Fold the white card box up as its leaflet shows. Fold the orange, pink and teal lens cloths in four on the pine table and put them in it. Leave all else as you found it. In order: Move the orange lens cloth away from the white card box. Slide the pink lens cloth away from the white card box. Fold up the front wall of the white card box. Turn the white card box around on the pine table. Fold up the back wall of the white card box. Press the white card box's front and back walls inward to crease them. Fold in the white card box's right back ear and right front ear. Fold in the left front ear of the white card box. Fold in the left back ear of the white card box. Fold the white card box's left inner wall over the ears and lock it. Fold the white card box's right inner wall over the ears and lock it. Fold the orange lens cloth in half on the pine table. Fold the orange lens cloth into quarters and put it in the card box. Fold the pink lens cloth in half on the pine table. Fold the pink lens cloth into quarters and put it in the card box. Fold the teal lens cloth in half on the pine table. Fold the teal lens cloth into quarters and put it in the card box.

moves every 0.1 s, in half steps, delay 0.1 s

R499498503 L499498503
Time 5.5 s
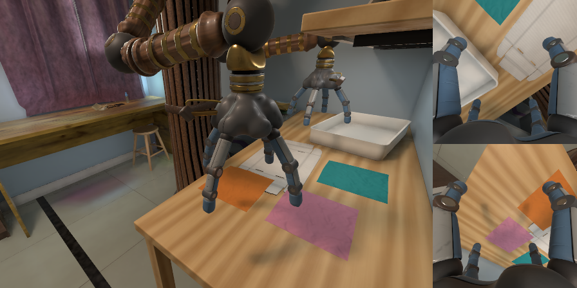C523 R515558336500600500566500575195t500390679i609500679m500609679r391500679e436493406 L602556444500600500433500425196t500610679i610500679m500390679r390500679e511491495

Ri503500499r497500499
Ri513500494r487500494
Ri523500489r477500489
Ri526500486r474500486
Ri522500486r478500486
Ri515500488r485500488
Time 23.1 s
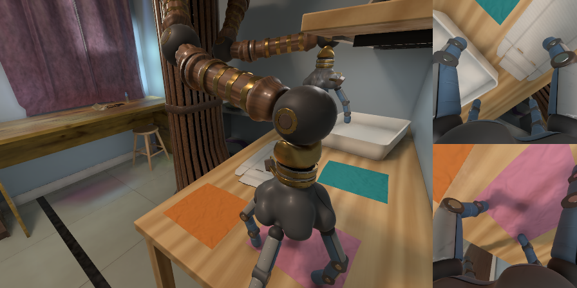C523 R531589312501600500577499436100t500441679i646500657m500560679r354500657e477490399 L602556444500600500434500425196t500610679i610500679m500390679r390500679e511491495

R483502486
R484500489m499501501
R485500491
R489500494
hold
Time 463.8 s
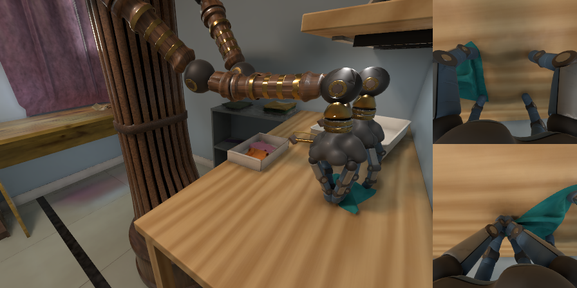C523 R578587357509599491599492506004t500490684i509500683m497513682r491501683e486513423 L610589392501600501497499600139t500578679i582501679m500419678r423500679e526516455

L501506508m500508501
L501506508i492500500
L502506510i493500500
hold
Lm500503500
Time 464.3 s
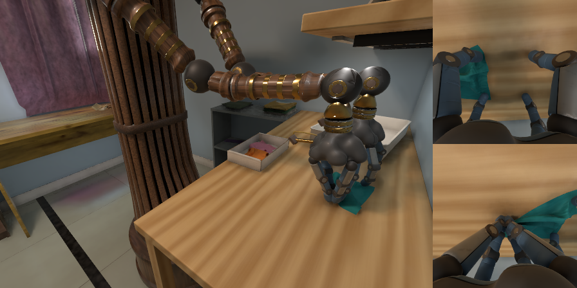C523 R578587357509599491599492506004t500490684i509500683m497513682r491501683e486513423 L611589393501600501497499600134t500578679i574500679m500425679r423500679e526517455

Li498501500m499502500
hold
Li499501501m500501500
L500504504t500504500i505500501m500495501r495500500
L501504508t500510500i513500501m500487501r489500500
L501506508t500515500i521501500m499479500r485500500
L501506508i523501499m499478499r488500500
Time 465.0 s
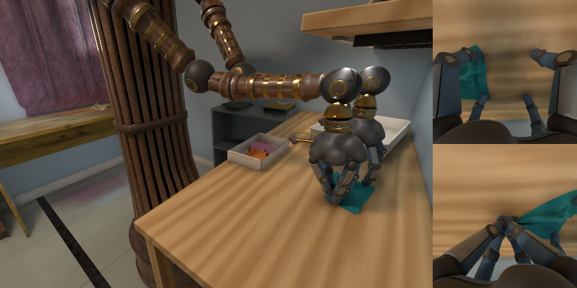C523 R578587357509599491599492506004t500490684i509500683m497513682r491501683e486513423 L612589394502600501497499600153t500587679i583499680m500415680r413500679e527517455

L501506508i520501498m499483498
L501506508i515502498m499489498
L501504506
L501502506m498496499
L501502508i502502499m499500500
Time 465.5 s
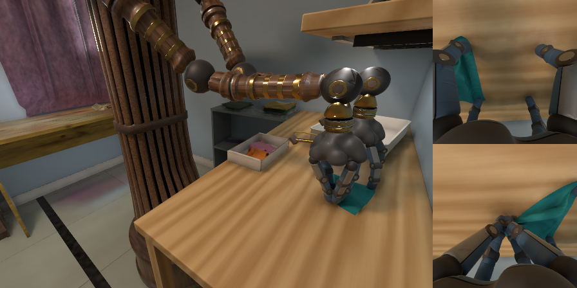C523 R578587357509599491599492506004t500490684i509500683m497513682r491501683e486513423 L613589395502600502497498600176t500593679i603500678m500398678r407500679e527517456

L503504507i499502500m499503501
L503504507i496502500m499505501
L504504509i494501501m499507501
L504504509i493501501m499508501
L503504507i492500501m499509501
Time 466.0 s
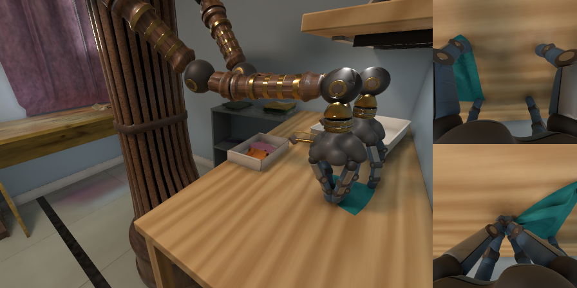C523 R578587357509599491599492506004t500490684i509500683m497513682r491501683e486513423 L614589396502600501497499600174t500594679i601501677m500401678r407500679e528517456

L501504506i492500502m499508502
Li492500502m499508502
Li492500502m499508502
Li492500502
hold
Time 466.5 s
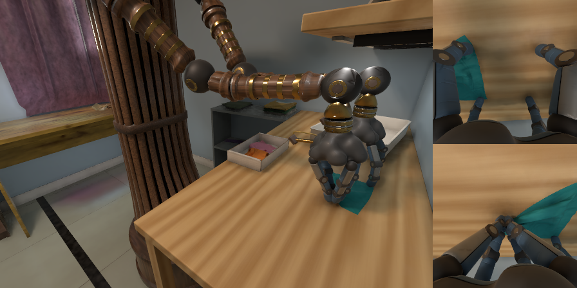C523 R578587357509599491599492506004t500490684i509500683m497513682r491501683e486513423 L615589396501600501497499600168t500593679i596501678m499405679r407500679e528517456

Li493499501m500506501
Li493499501
Li493499501m501506501
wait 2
L498498501502500499500t500496500i493500501m501507501r504500500
L497496503504500498500t500490500i489500500m501511500r509500500
L497492503t500489500i489500500m500512500r511500500
